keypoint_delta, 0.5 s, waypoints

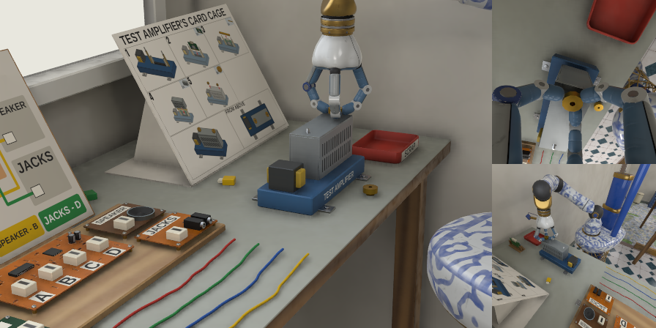R 156 393 1439, 0 100 1, 76 1 -65, 23, tips 0 -23 132, 15 10 133, -15 11 133. Camera 503, -1 32 95, 100 2 0

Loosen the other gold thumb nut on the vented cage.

R498500500547500523451501476t500498501i507504499m493502500
